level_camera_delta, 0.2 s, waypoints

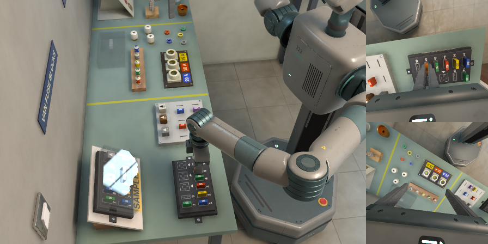R -82 874 1328, 0 100 0, 46 0 -89, 128. L 48 1125 709, -1 100 0, 12 0 -99, 8. Camera 1174, 0 77 63, 100 1 0

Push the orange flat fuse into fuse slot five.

R499500499500500500500 L501520499500500499492
